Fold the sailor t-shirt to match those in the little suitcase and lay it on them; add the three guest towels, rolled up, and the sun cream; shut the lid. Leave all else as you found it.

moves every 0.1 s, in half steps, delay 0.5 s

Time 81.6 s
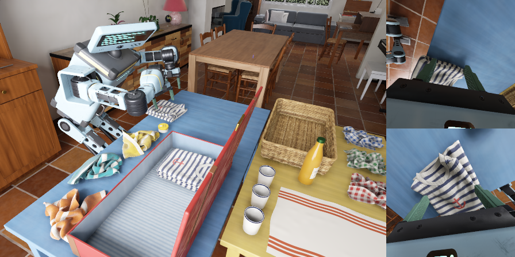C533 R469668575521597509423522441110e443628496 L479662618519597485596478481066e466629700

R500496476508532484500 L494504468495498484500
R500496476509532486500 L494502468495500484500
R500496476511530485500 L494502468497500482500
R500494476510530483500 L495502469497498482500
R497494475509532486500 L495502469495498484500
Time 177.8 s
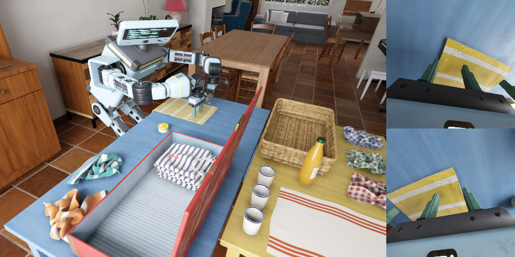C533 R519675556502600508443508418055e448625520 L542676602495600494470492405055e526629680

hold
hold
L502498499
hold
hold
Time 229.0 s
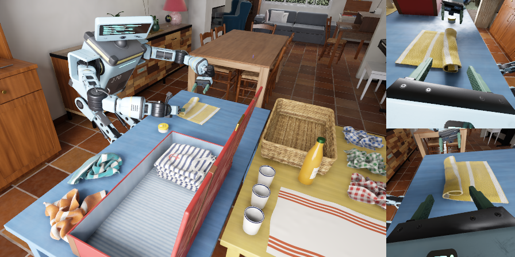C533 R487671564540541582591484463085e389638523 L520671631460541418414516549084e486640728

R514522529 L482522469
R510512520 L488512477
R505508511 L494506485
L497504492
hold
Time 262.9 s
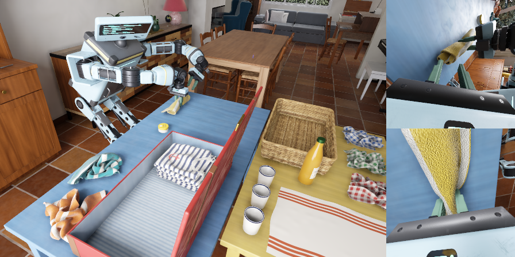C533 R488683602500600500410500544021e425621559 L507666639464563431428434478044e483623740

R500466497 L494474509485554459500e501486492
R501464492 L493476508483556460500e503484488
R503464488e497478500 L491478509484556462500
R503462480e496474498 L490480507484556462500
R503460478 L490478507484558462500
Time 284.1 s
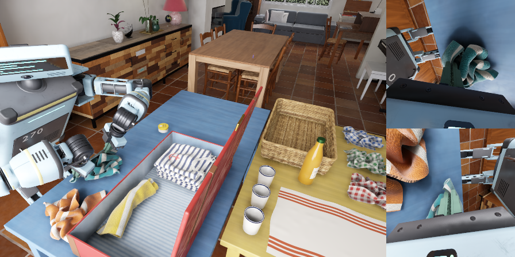C533 R395671424465588533417455532004e356625357 L414670460452587511561542432003e445625531

R517450493489502481500e492456503 L515452494496486478500e494460505
R523438491491502474500e487456499 L521440492488494477500e489448513
R525432487492502471500e484458499 L525432490482498476500e489450518
R525432487492502471500e483460500 L525432490482498476500e489456518
R526434488492502471500e484460502 L525432490483498477500e488458514
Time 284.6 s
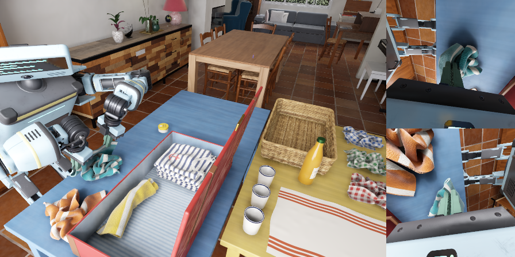C533 R398660422476595521413470540004e356615358 L416661459469595505582530452003e444613532

R526434488492502471500 L526432488483498477500e488462514
R526430488492502471500 L526430488482500476500e486462515
R525430490490500473500 L526430491484500475500
R525426490490500473500 L525426490484498475500
R527424490490502473500 L525424490485498476500
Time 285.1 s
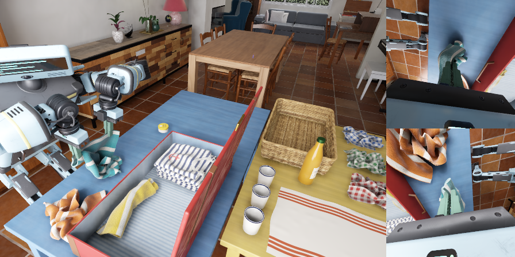C533 R405642419501599512410496543004e352601358 L423643457492599492590503457003e441600536

R529422489490502473500e487460512 L525422490485498476500
R526422488488502474500 L527422490485498476500
R526422488488502474500 L526422491487498475500
R526422488490502473500 L525420490487498475500e490482497
R526420488490502473500 L526420488485498476500
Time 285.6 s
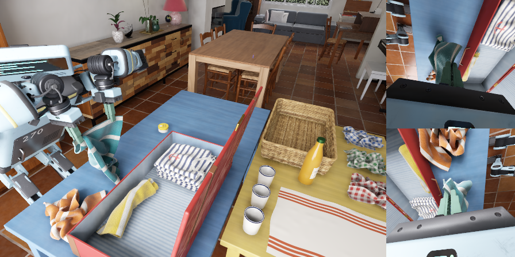C533 R411625417524597504412520544004e349594359 L429625454513597478589479459003e438592538

R526420491490502473500e505484514 L526420488485498476500
R526420491488502474500 L523420491485498476500
R525426490490502475500 L521426492486498478500e489484495
R514452492494500485500 L514454495491498484500e495494494
R505484496498500494500 L506484498
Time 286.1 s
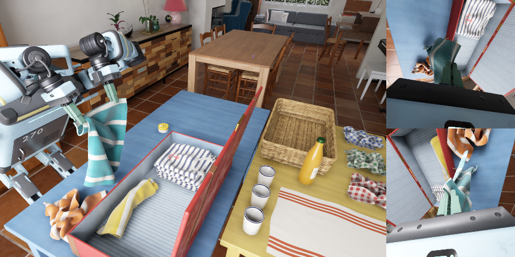C533 R418603414547588494421545542004e346585363 L436604451534588467582455465003e434584539

hold
hold
hold
hold
L500500500
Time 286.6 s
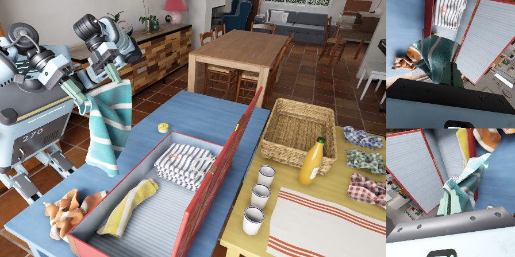C533 R424584411564576487433563539004e346580367 L442585449551575458572436472003e431579538

hold
hold
hold
hold
hold
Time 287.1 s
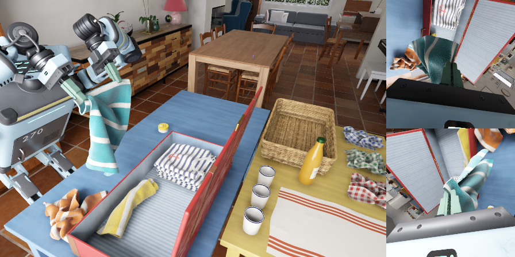C533 R424584411564576487433564539004e346580367 L442585449551575458571436472003e431579538

hold
hold
hold
hold
hold
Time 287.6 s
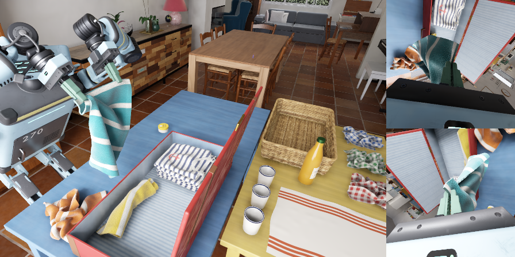C533 R424584411564576487433563539004e346580367 L442585449551575458571436472003e431579538

hold
hold
hold
hold
hold
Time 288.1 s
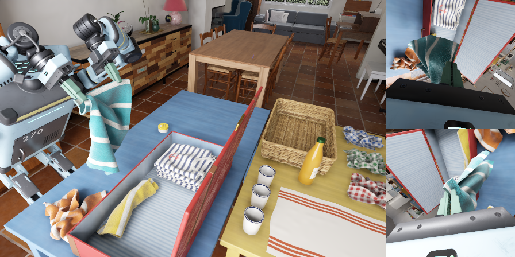C533 R424584411564576487433563539004e346580367 L442585449551575458571436472003e431579538

hold
hold
hold
hold
hold
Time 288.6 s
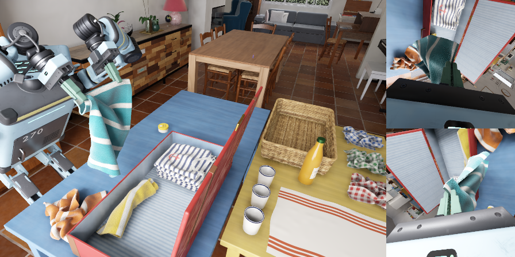C533 R424584411564576487433563539004e346580367 L442585449551575458571436472003e431579538

hold
hold
B498504500
B495510500
B492517500
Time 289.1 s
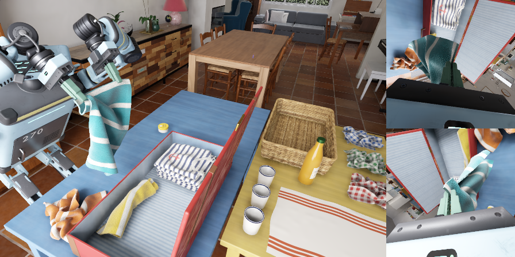C533 R424584411564576487433563539004e346580367 L442585449551575458571436472003e431579538

R500498507499500498500 B489523500
B486528500
B484531500
B483533500
B484533500
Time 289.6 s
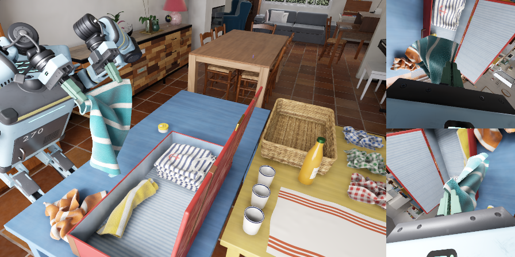C533 R424584412564576487433563539004e346580368 L442585450551575458571436472003e431579540

B484533501
B485530501
B487526500
B489521500
B492516500
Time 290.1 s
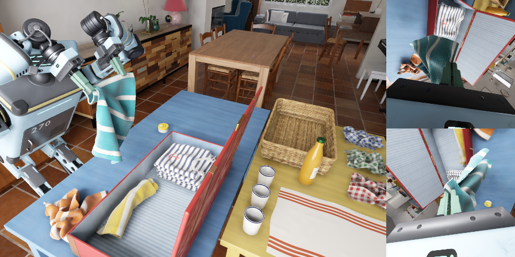C533 R424584430564575487433564539004e346580386 L442585468551575458571436472003e431579557

B496509500
hold
hold
hold
hold
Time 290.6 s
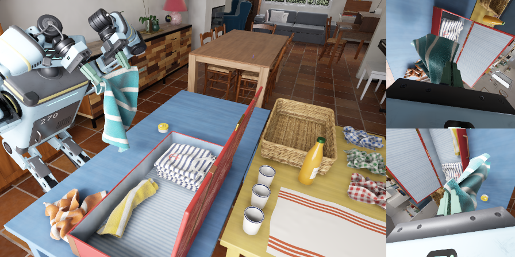C533 R424584449564575487433564538004e346580405 L442585487551575458571436473003e431579576

hold
hold
hold
hold
hold
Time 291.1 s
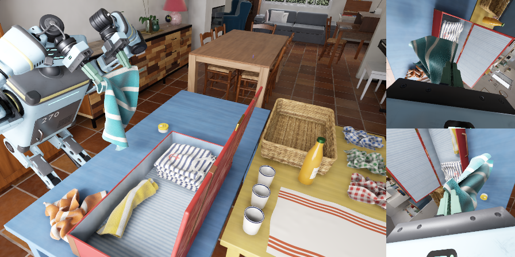C533 R424584450564575487433564539004e346580405 L442585488551575458571436472003e431579577

hold
hold
hold
hold
hold
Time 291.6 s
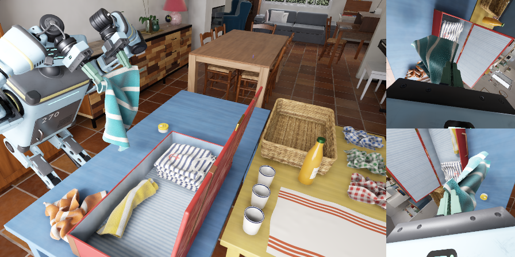C533 R424584450564575487433564538004e346580405 L442585488551575458571436472003e431579577

hold
hold
hold
hold
hold
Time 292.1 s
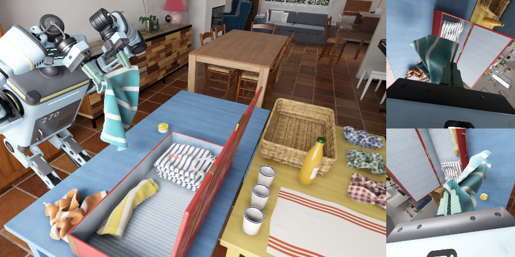C533 R424584450564575487433564538004e346580405 L442585488551575458571436472003e431579577

hold
hold
hold
hold
hold
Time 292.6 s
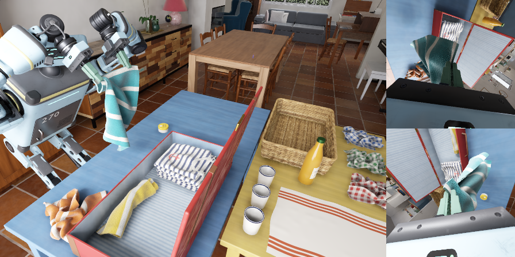C533 R424584450564575487433564538004e346580405 L442585488551575458571436472003e431579577

hold
hold
hold
hold
hold
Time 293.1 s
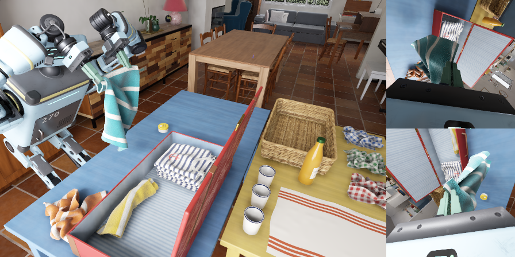C533 R424584450564575487433564538004e346580405 L442585488551575458571436472003e431579577

hold
hold
hold
hold
R491528509503500508500 L493528508506500508500
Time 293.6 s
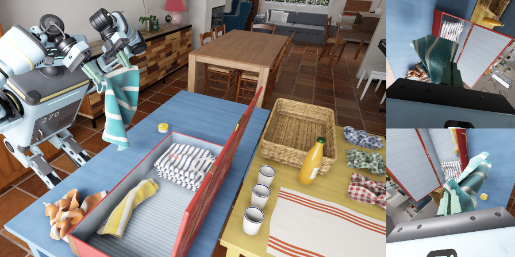C533 R424584450564575487433564538004e346580405 L442585488551575458571436472003e431579577

R483554515507500517500 L486554515510502517500
R483566517508500521500 L486566518511502519500
R481564519508498521500 L483564517511502519500
R480564520508498521500 L481566519513502521500
R480562517508500521500e509518496 L483564517513502521500e513524508
